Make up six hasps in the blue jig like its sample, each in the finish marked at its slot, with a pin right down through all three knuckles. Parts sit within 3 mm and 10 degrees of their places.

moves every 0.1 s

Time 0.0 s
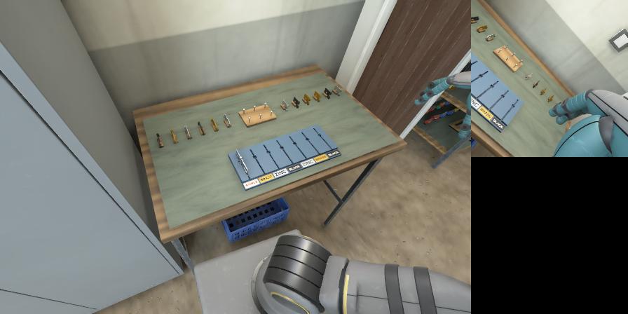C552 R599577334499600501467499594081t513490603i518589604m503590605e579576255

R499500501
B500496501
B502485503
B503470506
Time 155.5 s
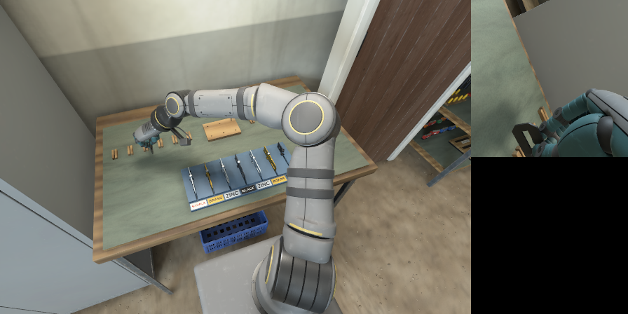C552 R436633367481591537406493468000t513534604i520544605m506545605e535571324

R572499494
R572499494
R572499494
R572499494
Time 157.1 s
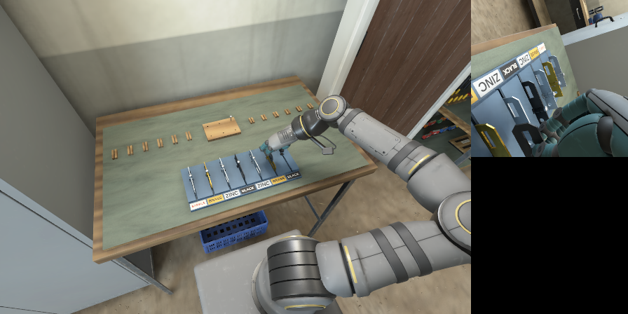C552 R527633359481591537406493468000t513534604i520544605m506545605e585583279

R547510497
R530514498
R515513499
hold
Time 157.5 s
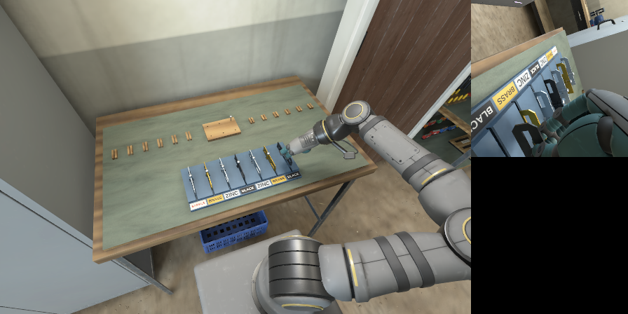C552 R539636358481591537406493468000t513534604i520544605m506545605e587586276

hold
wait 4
R499500501
hold
hold
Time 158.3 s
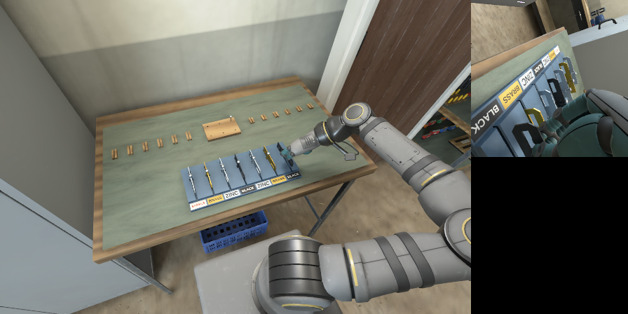C552 R540637358481591536406493468000t513534604i520544605m506545605e587587276

R499504503498498502500
R499508505496496503500
R499511505495496503500
R499511503
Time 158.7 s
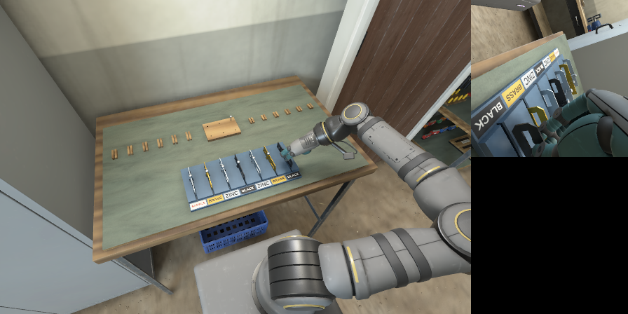C552 R539640359477592532407489465000t513534604i520544605m506545605e587588279

R499511501
R500509501500500500500
R500508501
R500508501
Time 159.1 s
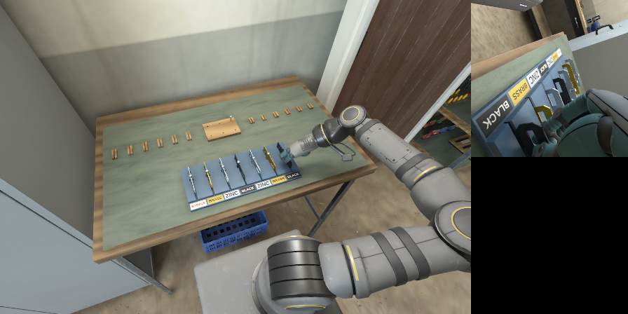C552 R539642359477592532407489465000t512534604i520544605m506545605e587590280

R499506501
R499504502
R499502503
R498502504
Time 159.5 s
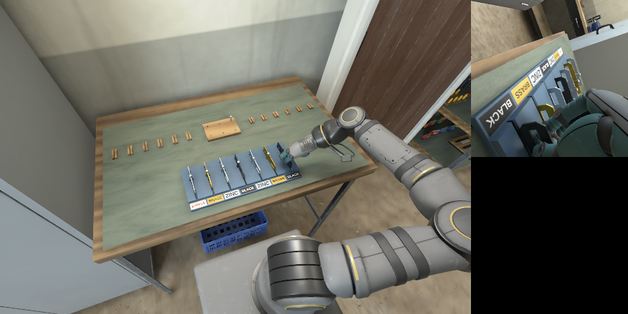C552 R539643359477592532407489465000t512534604i520544605m506545605e588590280

R498501506
R497501506
R497501507
R497501507
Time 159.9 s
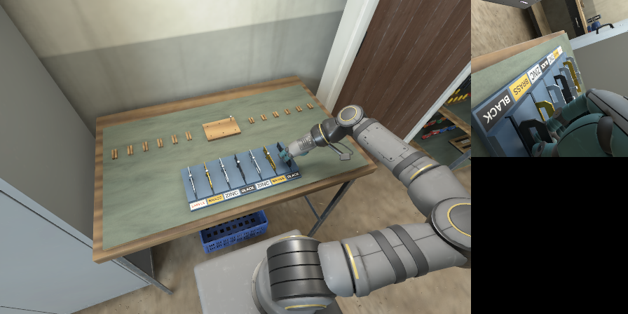C552 R539643361477592532407489465000t514535604i520545605m506545605e587590282

Rt499508497
hold
hold
hold
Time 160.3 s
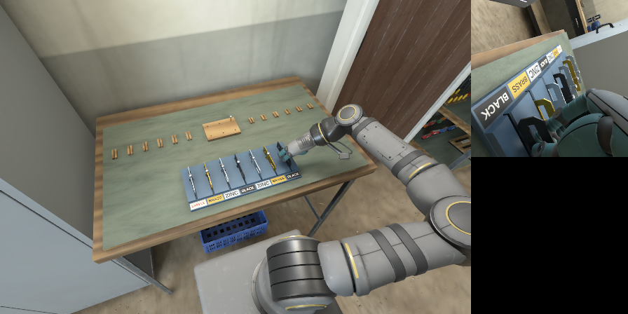C552 R538643361477592532407489465000t513534604i520545605m506545605e587590283

R501500500
R502498498
R503494496
R502491497
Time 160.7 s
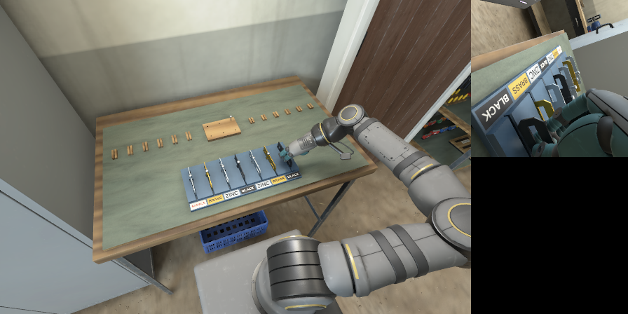C552 R539642360477592532407489465000t513534604i520545605m506545605e587590282

hold
hold
hold
hold
R499501500499501498500
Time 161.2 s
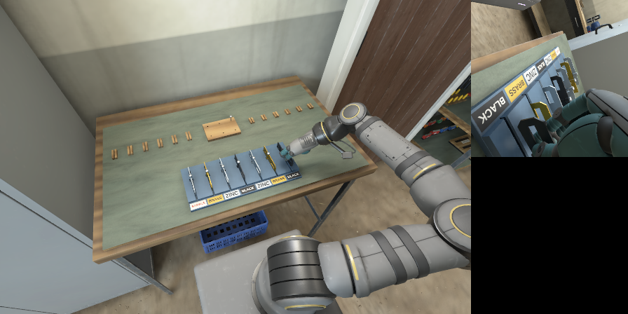C552 R539641360477592532407489465000t513534604i520545605m506545605e587589281

R499504500498502497500
R498507500498502497500
R499508500
R499507500
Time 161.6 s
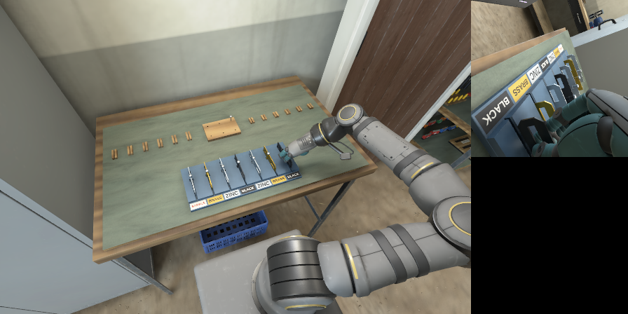C552 R539643360480593531406491467000t513534604i520545605m506545605e587588281

R500506501
hold
hold
hold
R499500500t499506498i500497499
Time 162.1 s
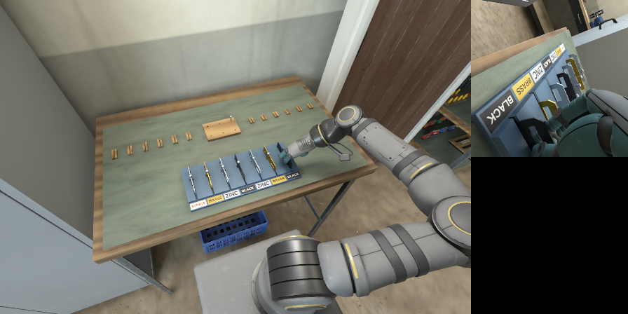C552 R539644360480593531406491467000t513534604i520544605m506545605e587589282

Rt500502499i500499499m500499499
R499499500t500499500i500501500m500501500
R500497501t500499500i500502500m500502500
R500491501t500499500i500502500m500502500
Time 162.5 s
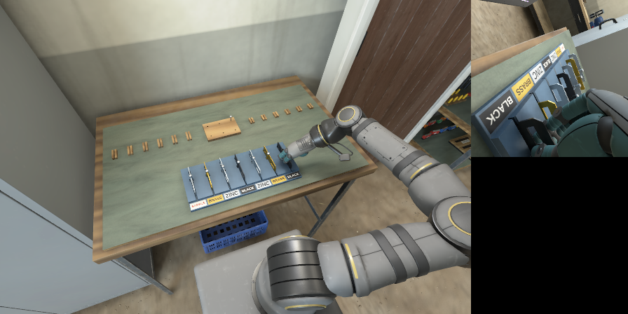C552 R539644360480593531406491467000t513533604i520545605m506546605e587589281

R500485501499500500500t500498500i500503500m500503500
R500479499497501498500t500494500i500507500m500506500
R499477497494501496500t500492500i500509500m500508500
R499486496494501496500t500493500
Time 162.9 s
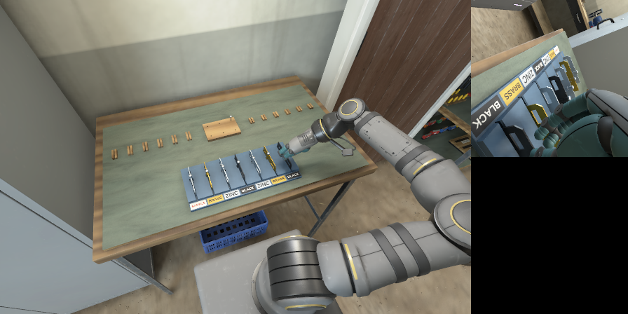C552 R539638360482594528406492468011t513528604i520551605m506551605e586585281

R499497497495500497500t500495500
R500504499497500498500
R500504500
hold
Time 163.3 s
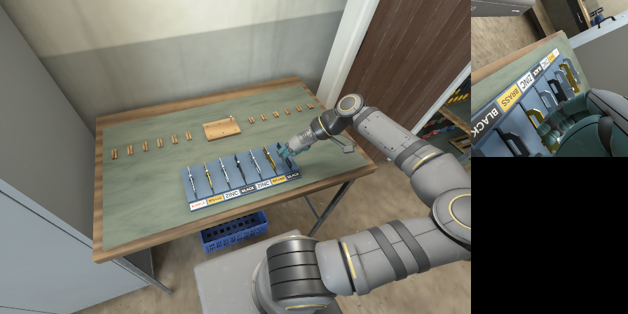C552 R539638359485596524405493468019t513523604i520555605m506555605e585584282

hold
hold
hold
hold
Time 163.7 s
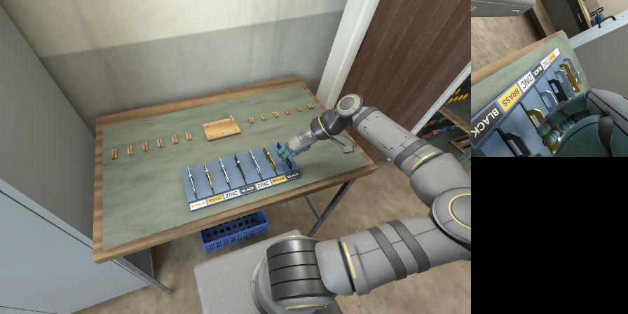C552 R539638359485596524405493468020t513523604i520555605m506555605e585583283

hold
hold
hold
R499505502t500504500i500496500m500496500
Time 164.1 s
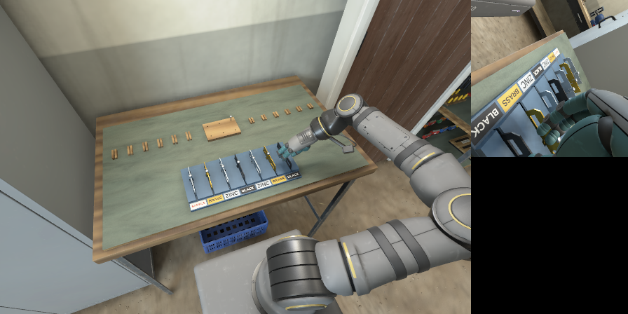C552 R539638359485596524405493468020t513523604i520555605m506555605e585583283

R498510503t500505500
R498513503i500496500m500496500
R498513502t500504500i500495500m500495500
R499509501t500504500
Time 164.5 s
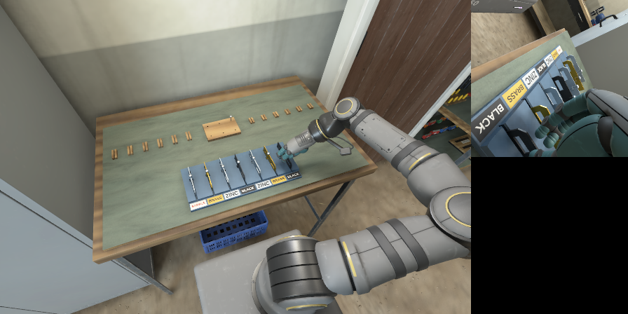C552 R539641359485596524405493468010t513528604i520551605m506551605e585585284

Rt500504500i500495500m500495500
Rt500504500i500495500m500495500
Rt500504500i500495500m500495500
Rt500504500i500495500m500495500
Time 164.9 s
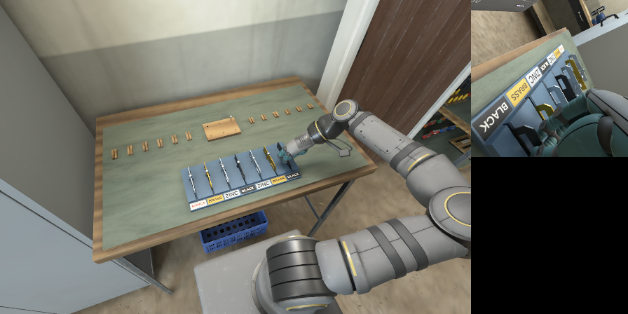C552 R539643359485596524405493468001t513532605i520545606m506545605e585585284

Rt500503499i500499499m499499499
Rt501507497i499498498m499498498
Rt501511496i499497498m499497497
R500500501t501510496
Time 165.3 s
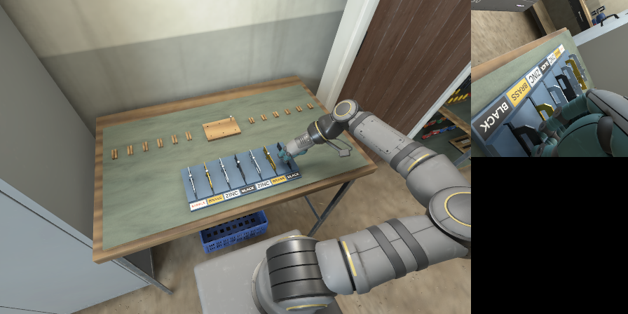C552 R539643359485596524405493468000t513533604i520544605m505545605e585585284

R500500501499500501500i499496499m500495498
R500500502499500502500
R499500504
R498500505i499496498
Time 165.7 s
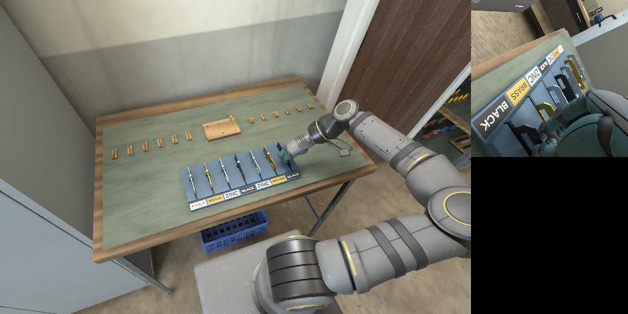C552 R539643360484596523406492468000t513534604i520544605m506544605e585586285

R498500505
R498500504
R499500503
hold
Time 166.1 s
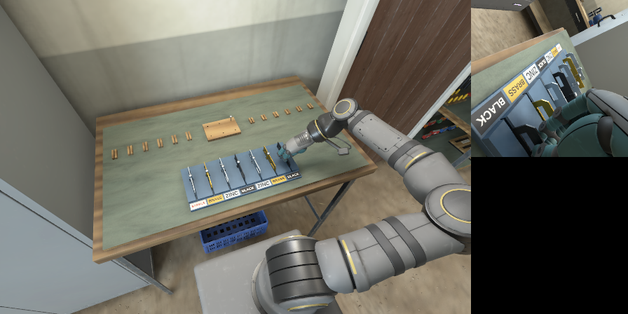C552 R538643361483596523406491468000t513534604i520544605m506544605e585586286

hold
hold
R500499501t500504499i499498500m500497499
Rt500499500i500499500m500499500
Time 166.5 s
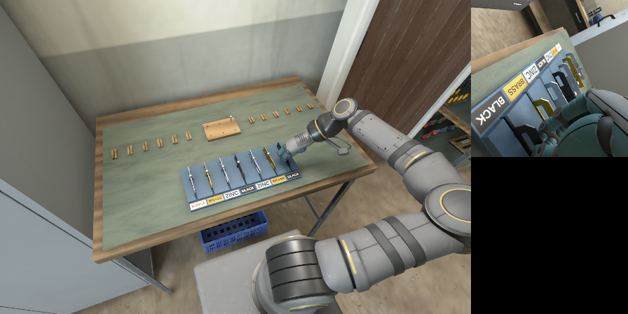C552 R538643361483596523406491468000t513533604i520544605m506544605e585586286

R500498501i500501500m500501500
R499496500t500499500i500502500m500502500
R499490500t500499500i500503500m500503500
R497484502t500498500i500503500m500503500
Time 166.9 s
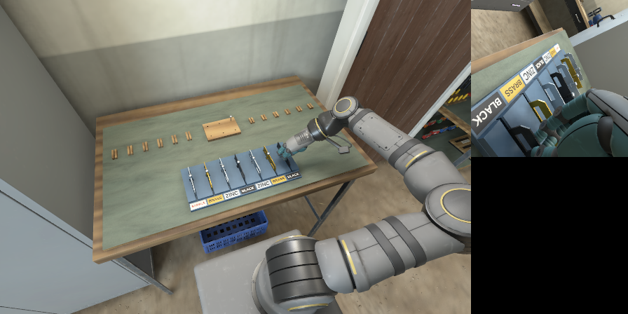C552 R538641361483596523406491468003t512531604i520546605m506547605e585586286

R489481512498503499500t500491500i500509500m500510500e495494510
R479482524496507498500t500491500i500510500m500510500
R467488536494511497500t500492500i500509500
R459496545493513497500
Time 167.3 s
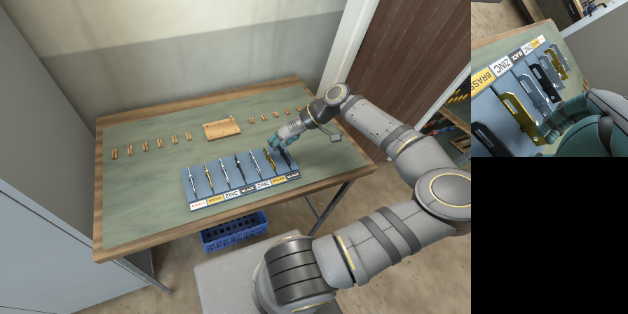C552 R533636367486597521404492474020t512523604i520555605m506556605e582583292

R454501549492515497500
R452503551492515497500
R452504552492516497500
R452504552493516497500
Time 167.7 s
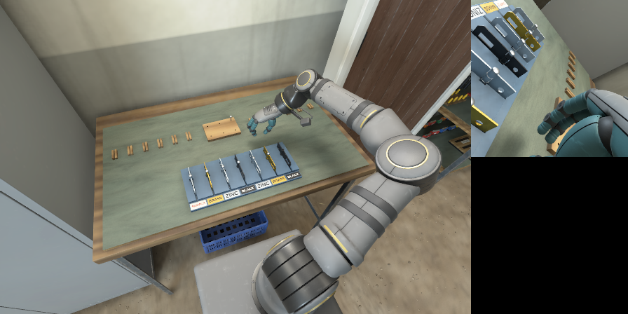C552 R517637385493599512400494493023t512522604i520557605m506557605e573582308

R452505552493516496500
R452504552493516496500
R454504550493515497500
R458504546493514497500
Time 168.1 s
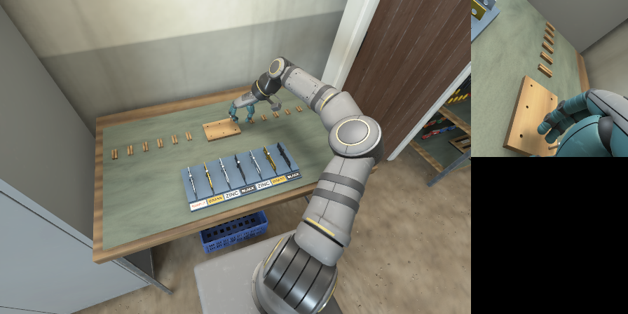C552 R503638401498600504401497510023t512522604i520557605m506557605e557585323

R466504537495511497500
R475503527496508498500
R485502516498505499500
hold
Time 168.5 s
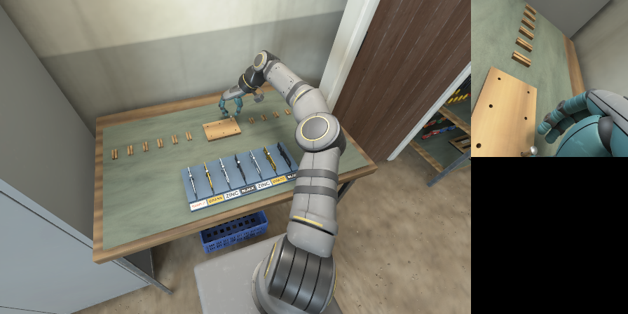C552 R495639409500600500402500518023t512522604i520557605m506557605e543590332

hold
hold
hold
hold
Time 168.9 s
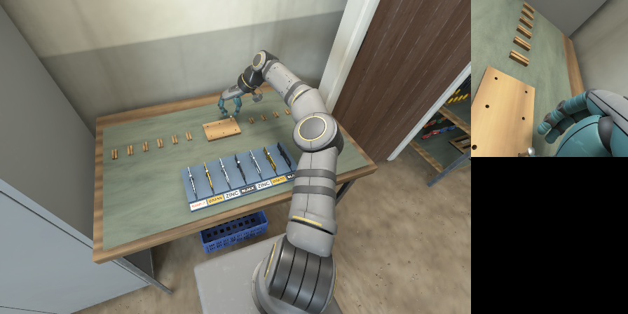C552 R494639409500600500402500519023t512522604i520557605m506557605e542590332

hold
R501499500
hold
hold
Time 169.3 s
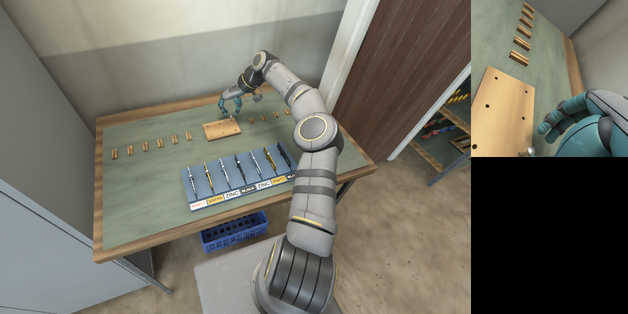C552 R495639409500600500402500519023t512522604i520557605m506557605e542590332

R501504500t500501500i500499500m499498500
R502509500t500505500i500496500m499495500
R502512500m500495500
R501511500i500496500m500495500
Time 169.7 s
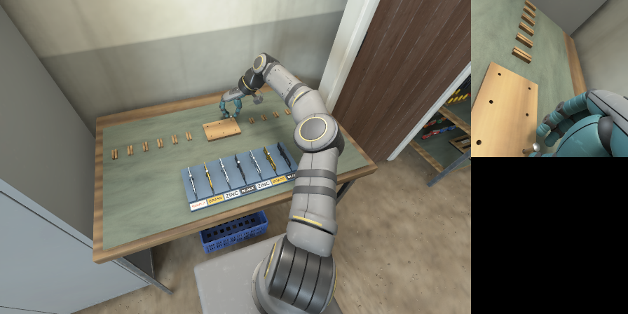C552 R495641409500600500402500519015t512525604i520554605m505553605e543591332

R500508500t500504500i500496500m500495500
Ri500496500m500495500
Rt500503500i500496500m500495500
Rt500504500i500496500m500495500
